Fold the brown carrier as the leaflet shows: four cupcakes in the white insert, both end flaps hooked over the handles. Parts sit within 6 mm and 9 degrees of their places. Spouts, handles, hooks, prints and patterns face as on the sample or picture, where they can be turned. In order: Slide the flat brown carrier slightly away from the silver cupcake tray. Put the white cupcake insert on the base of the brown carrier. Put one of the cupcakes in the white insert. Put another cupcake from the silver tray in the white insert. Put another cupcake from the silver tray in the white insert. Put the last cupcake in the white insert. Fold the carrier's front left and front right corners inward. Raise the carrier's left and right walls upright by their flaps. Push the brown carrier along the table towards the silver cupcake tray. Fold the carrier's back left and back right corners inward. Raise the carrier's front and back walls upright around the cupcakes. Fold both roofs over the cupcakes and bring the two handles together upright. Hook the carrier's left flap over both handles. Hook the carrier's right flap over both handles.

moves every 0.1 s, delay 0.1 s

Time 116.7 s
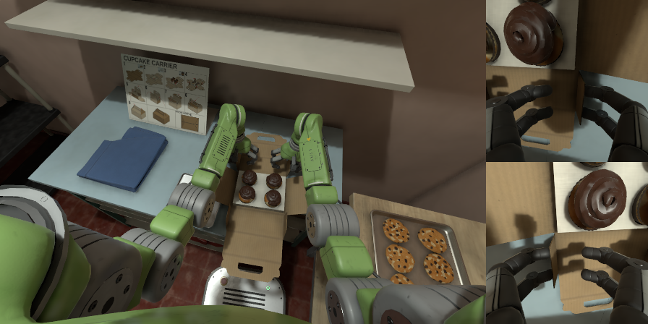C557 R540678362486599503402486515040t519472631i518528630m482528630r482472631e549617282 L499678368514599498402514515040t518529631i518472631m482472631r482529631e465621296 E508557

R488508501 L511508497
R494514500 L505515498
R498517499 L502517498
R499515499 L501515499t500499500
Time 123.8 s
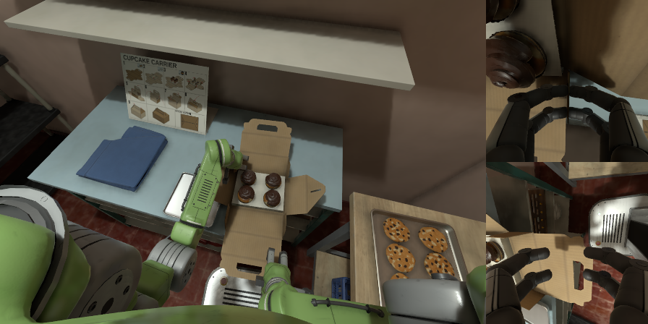C557 R520676264506593537483537409045t519469631i518531630m482531630r482469631e593619233 L491674364518588543403509523000t518508630i518495631m482495631r482508631e455633265 E508557

R497515496 L503501507487496507500
R499509498 L503501506486496509500
L503501506487496509500m500509495r500488492
L503501506488497508500
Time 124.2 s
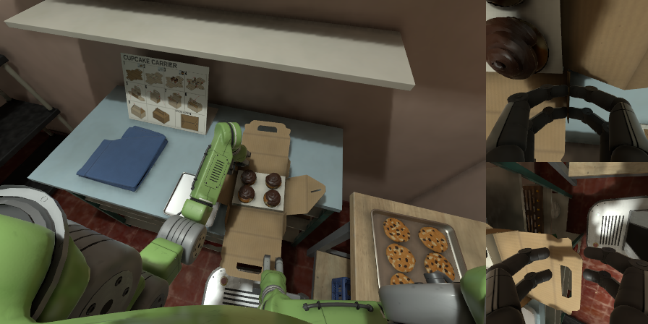C557 R519682262506593537486538408045t519469631i518531630m482531630r482469631e592621237 L492675366508596525402503517000t518508630i518495631m482495631r482508631e461628279 E508557

L502501505490498506500
L501500503493499505500
L501500501495499503500
L500499500
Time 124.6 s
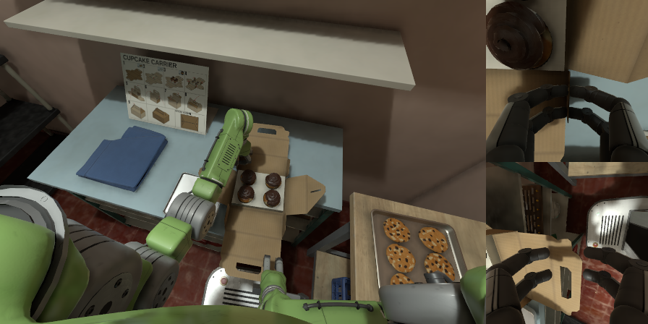C557 R519682261506593537486537408045t519469631i518531630m482531630r482469631e592621237 L493676368497599510401496514000t518508630i518495631m482495631r482508631e466621290 E508557

hold
hold
hold
L500499499500500501500
Lt500498499i500503498m500505497r500494496
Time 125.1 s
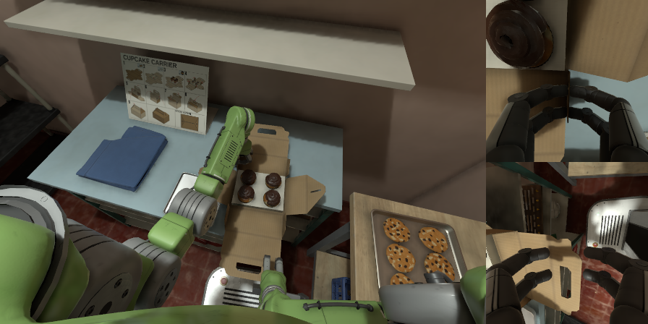C557 R519682261506593537486537408045t519469631i518531630m482531630r482469631e592621237 L493676368496600508401495513000t518508630i518495631m482495631r482508631e467620292 E508557

Lt500501500i500501500m500501500r500499500
L499495499i500499500m500499500r500501500
L500488499t500502500i500498500m500498500r500501500
L500481498t500502499i500498499m500498499r500502499
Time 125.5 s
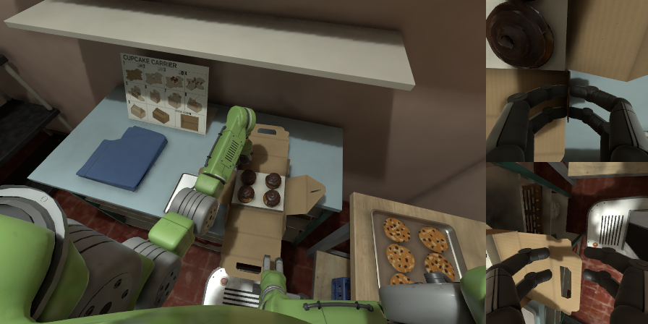C557 R519682261506593537486537408045t519469631i518531630m482531630r482469631e592621237 L493675368495600508401494513000t518510631i518494631m482494632r482509631e467620292 E508557

L500476497t500503499i500497499m500497499r500503499
L496477502500499499500t500508500i500489500m500490500r500508500
L487484511502497499500t500513502i500485500m500485500r500513500
L477491523503495499500t500516501i500482500m500482500r500516500
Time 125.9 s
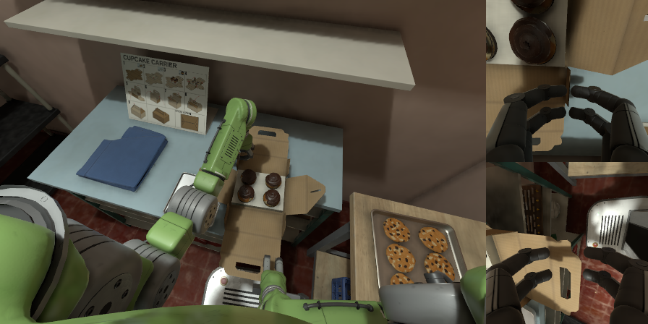C557 R519682261506593537486537408045t519469631i518531630m482531630r482469631e592621237 L493666368496600508401495513007t518514630i518490630m482490631r482512631e467617293 E508557

L468499532504493498500t500510500i500487500
L463503538506492497500
L461505539507492497500
L464508537506492498500
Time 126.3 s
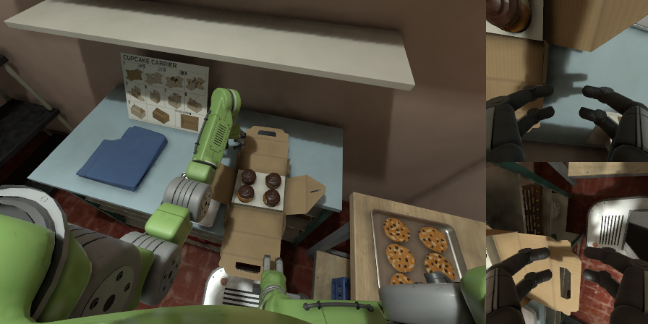C557 R519682261506593537486537408045t519469631i518531630m482531630r482469631e592621237 L481665381498599514400497503039t518528631i518473631m482473631r482527631e463616299 E508557

L470512532505493499500
L477517526504495499500
L482522521504496499500
L487523517503497499500
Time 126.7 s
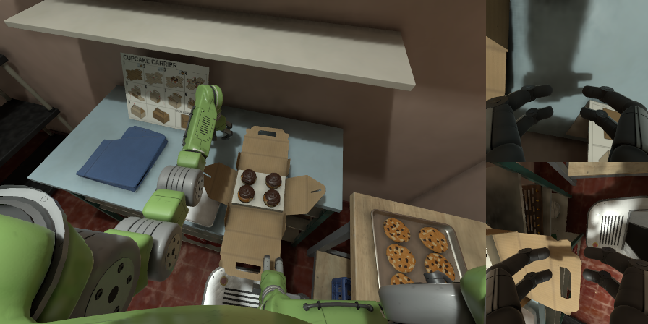C557 R519682261506593537486537408045t519469631i518531630m482531630r482469631e592621237 L468670396499598519400500493040t518528631i518472631m482472631r482528631e459614307 E508557

L491518512
L495511506502499500500
L498504501
L500501499
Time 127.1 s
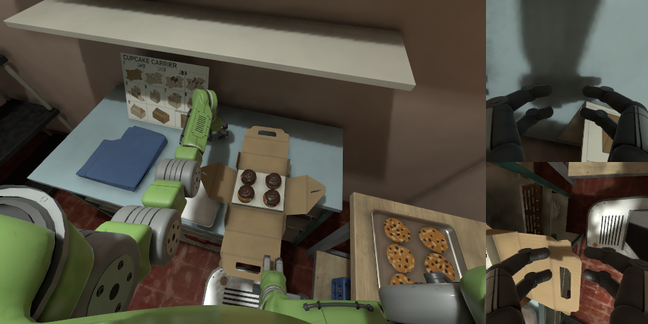C557 R519682261506593537486537408045t519469631i518531630m482531630r482469631e592621236 L463678402499598522400501490040t518528631i518472631m482472631r482528631e457613311 E508557

hold
hold
hold
hold
L500500499
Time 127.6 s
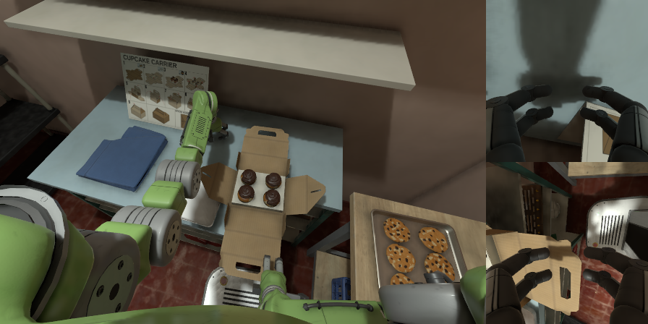C557 R519682261506593537486537408045t519469631i518531630m482531630r482469631e592621237 L463679402498597523400501490040t518528631i518472631m482472631r482528631e457613311 E508557

hold
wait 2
Lt500503502i500497502m500497502r500503502
Lt500520509i500480510m500480510r500520510
Lt500546508i500452510m500452510r500548510
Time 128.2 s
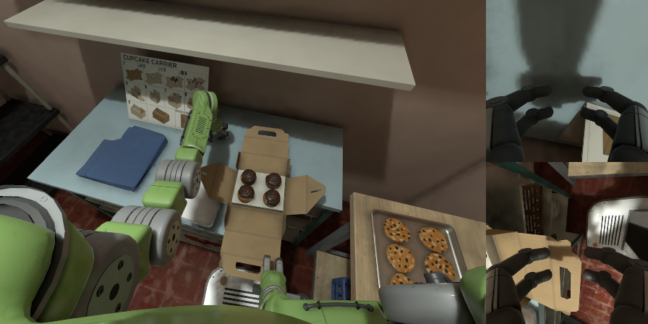C557 R519682261506593537486537408045t519469631i518531630m482531630r482469631e592621237 L464679402498597523400501490041t518529631i518472631m482472631r482528631e457613311 E508557

Lt500558499i500435498m500435498r500564498
Lt500552488i500445488m500445488r500555488
Li500468486m500468486r500532486
Lt500513492m500488492
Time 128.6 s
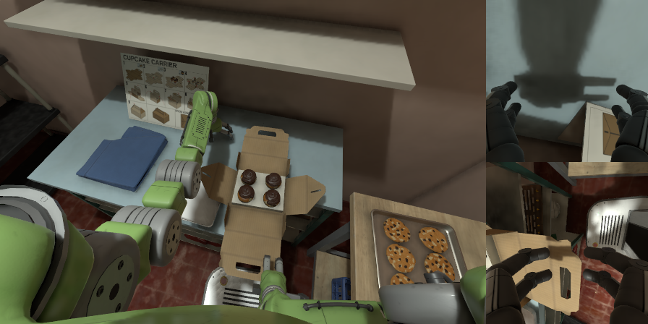C557 R519682261506593537486537408045t519469631i518531630m482531630r482469631e592621237 L464679402498597523400501490126t518588635i518410637m482409637r482590636e457613311 E508557

Lt500504497m500497497
hold
R499502499 L500502500
R498507498500501500500 L501507500
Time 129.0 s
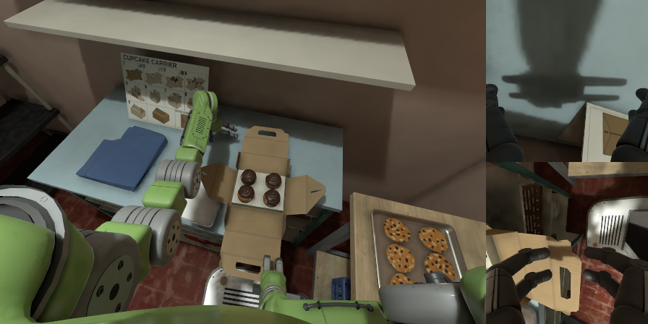C557 R519682261506593537486537408045t519469631i518531630m482531630r482469631e592621237 L464679402498597523400501490126t518601627i518398629m482398629r482602629e457613311 E508557

R496512499e496510499 L503512500500501500500e501499502
R495515501 L506516500500501501500e504497505
R497512506500501500500 L511513499500501501500
R501506513 L517505498
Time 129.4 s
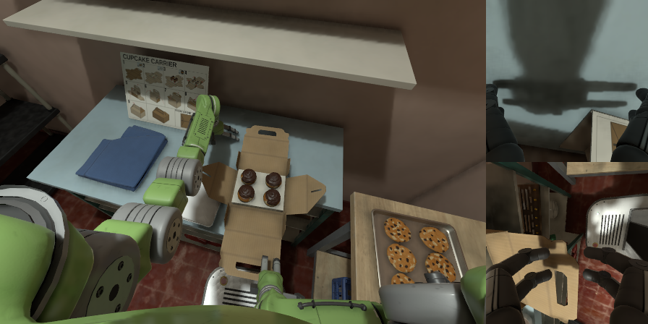C557 R518687262506593537485537408045t519469631i518531630m482531630r482469631e591624236 L466684402498597522400500491126t518601627i518398629m482398629r482602629e458612312 E508557

R503498515 L520501495
R503491513 L519499494
R502481510 L516497494500500498500
R500469507 L511494495500501495500
